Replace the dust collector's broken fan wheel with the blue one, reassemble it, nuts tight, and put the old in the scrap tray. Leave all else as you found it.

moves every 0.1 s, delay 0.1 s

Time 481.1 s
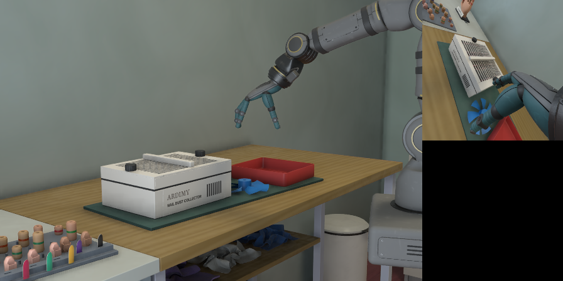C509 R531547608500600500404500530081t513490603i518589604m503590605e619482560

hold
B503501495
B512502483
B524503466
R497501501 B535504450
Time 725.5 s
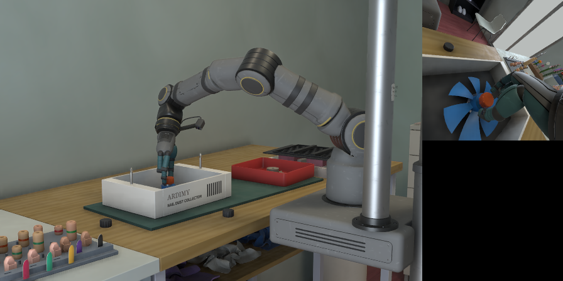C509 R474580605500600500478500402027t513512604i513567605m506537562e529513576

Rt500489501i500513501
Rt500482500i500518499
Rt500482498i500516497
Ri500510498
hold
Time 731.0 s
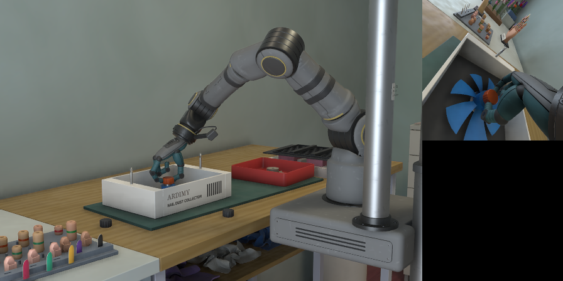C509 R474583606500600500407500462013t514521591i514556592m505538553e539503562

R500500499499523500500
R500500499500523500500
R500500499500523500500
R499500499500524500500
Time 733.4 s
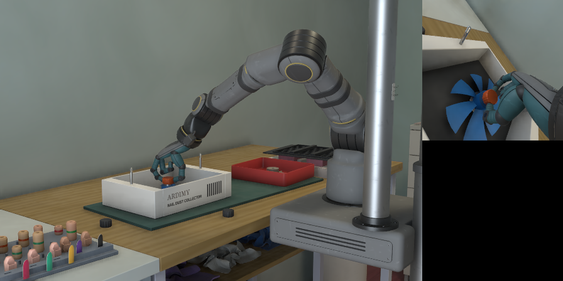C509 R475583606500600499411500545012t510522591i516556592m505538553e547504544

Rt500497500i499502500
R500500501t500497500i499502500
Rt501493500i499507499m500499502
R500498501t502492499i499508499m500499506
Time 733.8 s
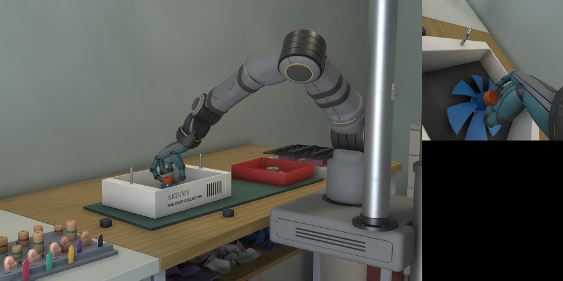C509 R474583605500600500411500545017t509518591i514559593m505538553e547505544

R501492501t503495499m500498506
R501483501t503499500m500499506
R502469502m500500504
R506457504t502501500m500501503
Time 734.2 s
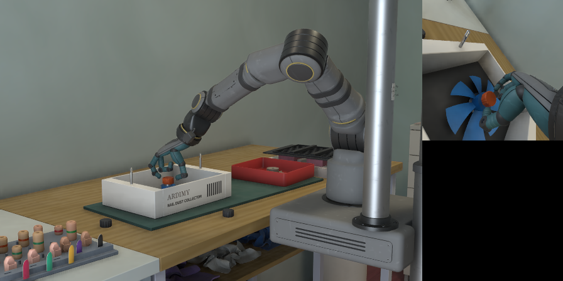C509 R474581605500600500411500545026t512512591i513566592m505536560e548504543

R517449511501498500500e520487498
R531446519500496500500e525482502
R544451527500495500500
R554458533500494499500
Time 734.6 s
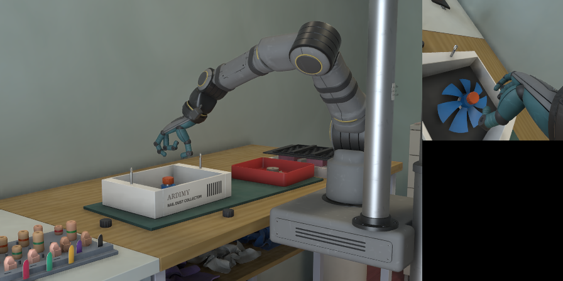C509 R480566608499600500410499543026t513513591i513566592m505537562e553501543

R560467537500493499500
R563473540500493499500e523480516
R564479542499494500500i500499500e518483518
R565483544500494500500e513486520
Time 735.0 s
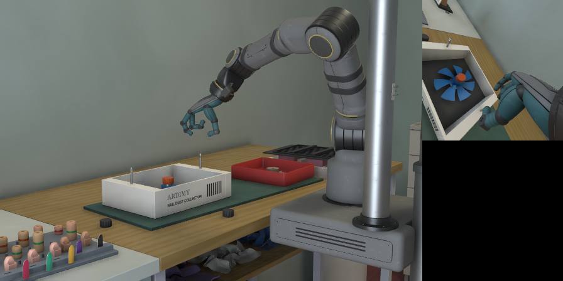C509 R497555619500600500407500537026t513513591i513566592m505537562e562493546

R564487546500495500500e510486524
R564489548500496499500e508486529
R562492550e508485535
R561494551e511484540
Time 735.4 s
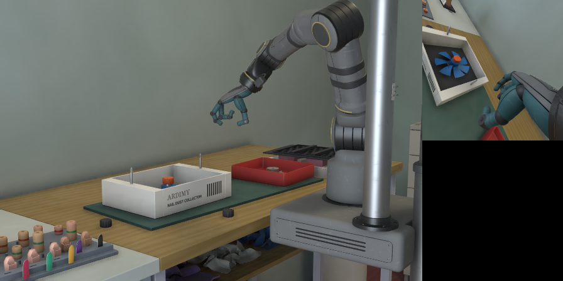C509 R517551632499600500405499532025t513513591i513565592m505537562e566489553

R559496553e515485545
R557498555e520486549
R555501558500502500500
R553503560500504500500
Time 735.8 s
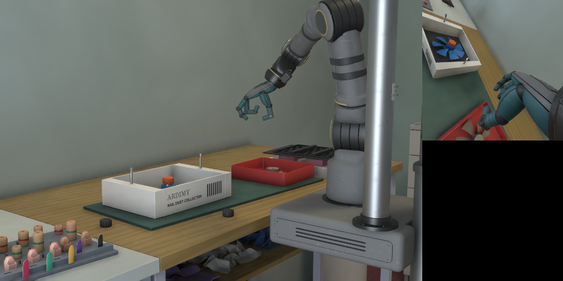C509 R534550648500600500405500531025t513513591i513565592m505537562e570484566

R551505562500506500500
R549507563501507499500
R546509565501509499500
R544511566501510499500
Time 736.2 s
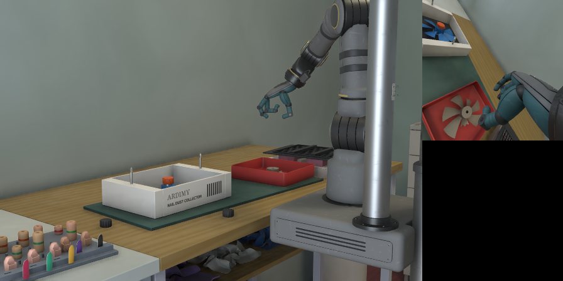C509 R550551666500600499407500536025t513513591i513565592m505537562e582482583

R542514567500511500500
R539517567500511500500
R537521567500512500500
R535525566501513500500
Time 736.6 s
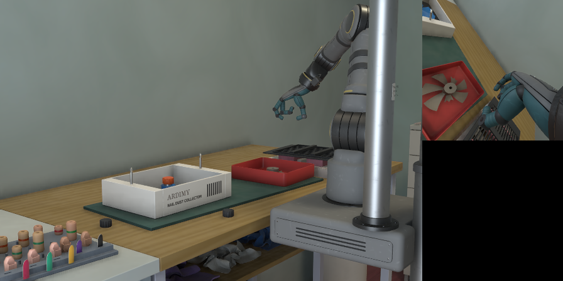C509 R563555686500600499411500546025t513513591i513565592m505537562e595487600

R533530565501513499500
R530535563501513499500
R526539556501512499500
R521542548501510500500
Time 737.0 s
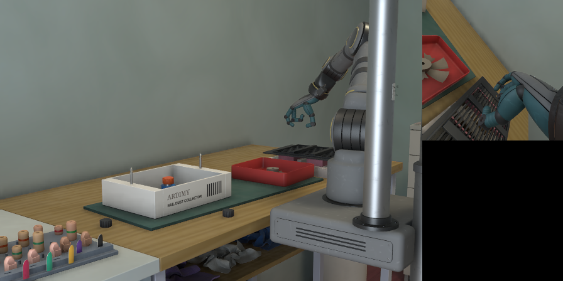C509 R574564705500600499418500557025t513513591i513565592m505537562e601497615

R515538535501508500500
R509531523
R504520512
hold
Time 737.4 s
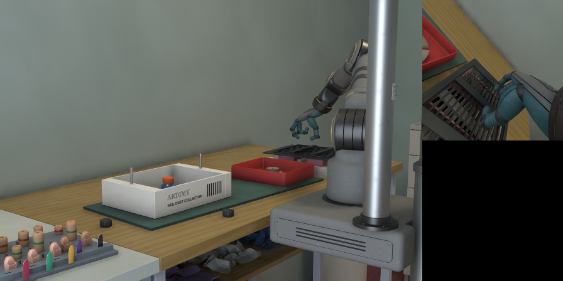C509 R579575716500600500423500564025t513513591i513565592m505537562e603508626

R500504502
hold
hold
hold
hold
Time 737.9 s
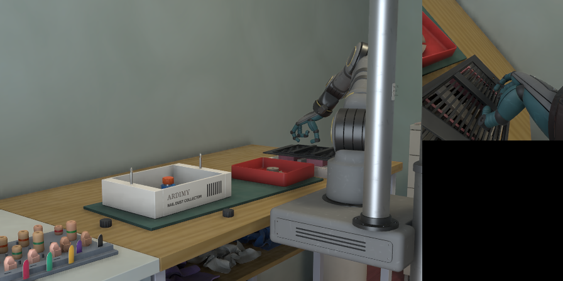C509 R579577717500600500423500564025t513513591i513565592m505537562e603509627

hold
hold
R499499499
hold
hold
R499500500
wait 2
R499503501500499500500t500504500i500495500
R498507501501498501500
R497511501501497501500i501495500
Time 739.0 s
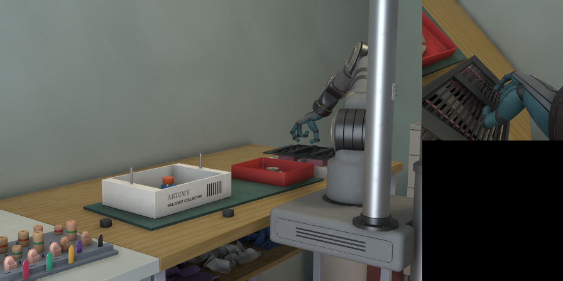C509 R579577717500600500423500564024t513514591i513564592m505537562e603509627

R497513501501497502500i501495500
R498513501501497501500t501502500i501495500
R499512501t501502500i501495500
R500510500t500504500i500495500
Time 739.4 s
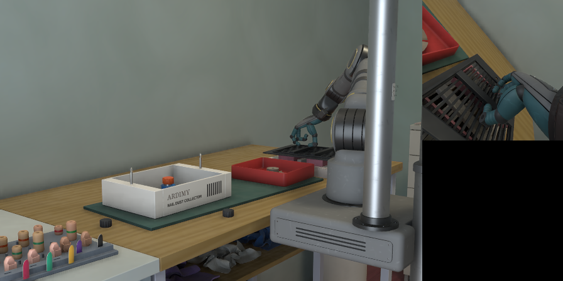C509 R578581717498600501421498562017t514518591i514558592m505537562e604511628

R500507500t500504500i500495500
R500505500t500504500i500495500
Rt501504500i501495500
R499501500t501504500i501495500
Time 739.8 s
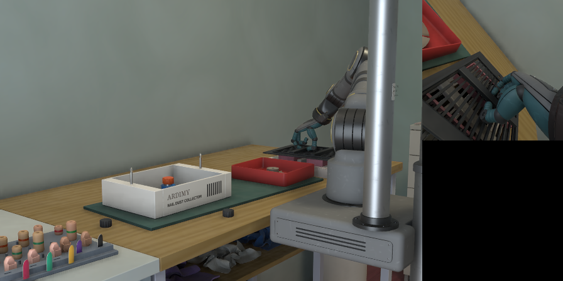C509 R578583717498600501421498561010t514522591i515552592m505537562e604513629

Rt500504500i500500499
Rt500504500i500501500
Rt500506497i501492496m500500499
Rt501513493i503484491m500500497
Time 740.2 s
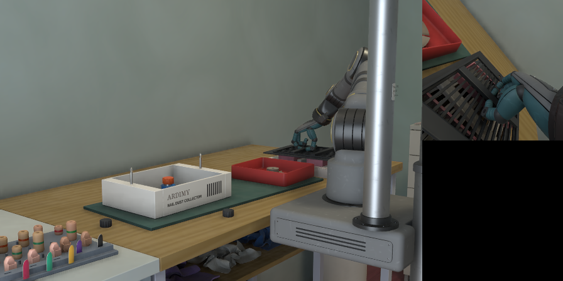C509 R578584717498600501421498561005t514526591i515550592m505537562e604513629

Rt502518489i504480486
Rm500500497
Rt502520488i504480486m500500497
hold
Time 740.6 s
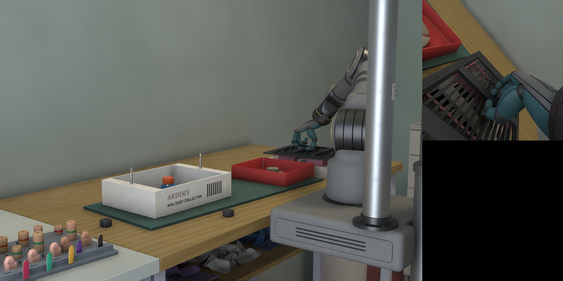C509 R578584717498600501421498561004t515526591i516548592m505537559e604513629

Rm500500497
hold
hold
Rt502520487i504480485m500500498
hold
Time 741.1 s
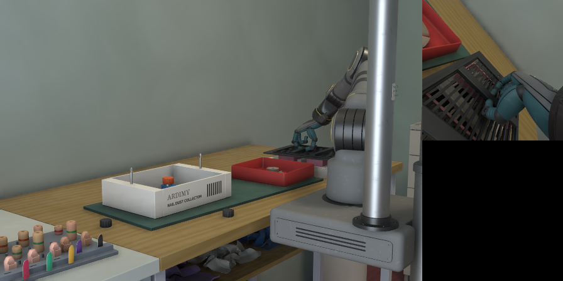C509 R578584717498600502421498561004t515526591i516548592m505537554e604513629

R500501500
Rm500501499
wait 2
R500496500
R500489500
R500479500
R498469498
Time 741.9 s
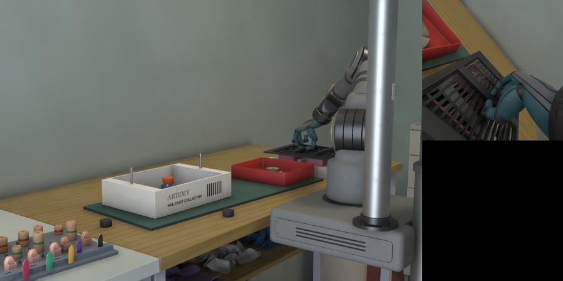C509 R578582717498600501421498561004t515526591i516548592m505538553e604512628

R493464493500497500500
R486465486500495500500e498482487
R475470474500490500500
R466478463500486499500
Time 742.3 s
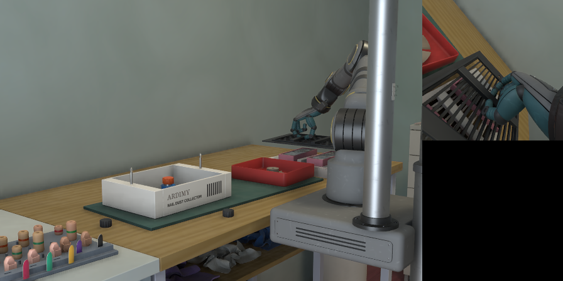C509 R576573715498600502419497559004t515526591i516548592m505538553e603508626

R457484453500482499500
R451488446500480499500
R448491443499479499500
R447492441499478499500
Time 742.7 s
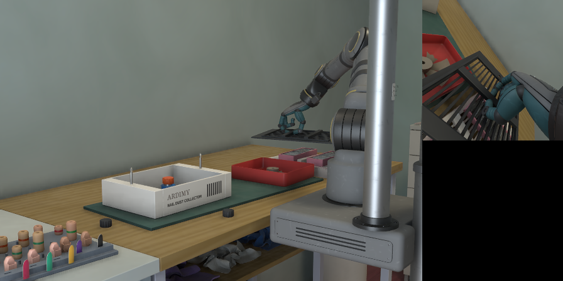C509 R563568701498600502410498543004t515526591i516548592m505538553e602500619

R446493441499478499500
R446492441499478499500
R446492441500478499500
R446492441500478499500
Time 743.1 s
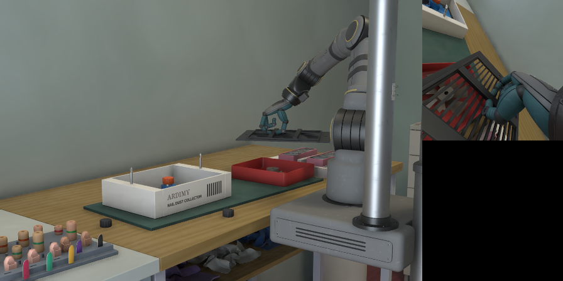C509 R547565684499600501402499522004t515526591i516548592m505538553e598494612

R446493441500478500500
R446493441499478500500
R447493441499478499500
R447492441499478499500e487494490
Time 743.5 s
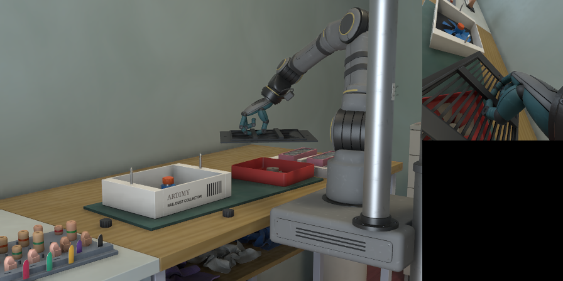C509 R530563666499600501400499499004t515526591i516548592m505538553e593489605

R447492441499478499500
R447492441500478499500
R447492441500478500500
R447492441500478500500
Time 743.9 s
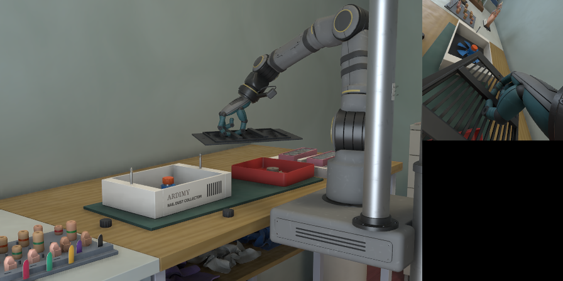C509 R514561649500600501403501477004t515526591i516548592m505538553e588487603

R447492441500478500500
R447492442499478499500
R446493441499478499500
R446492442500478499500
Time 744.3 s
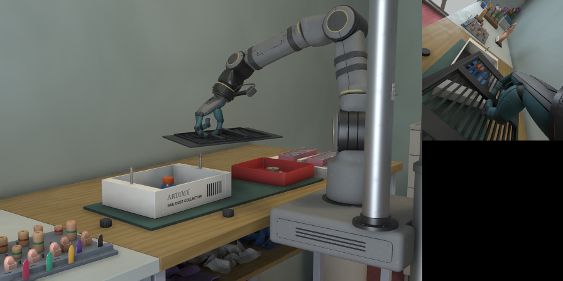C509 R498559631501600501411501455004t515526591i516548592m505538553e583488604

R446492442500478500500
R447492442500478500500
R450494444500479500500
R454498448500481500500
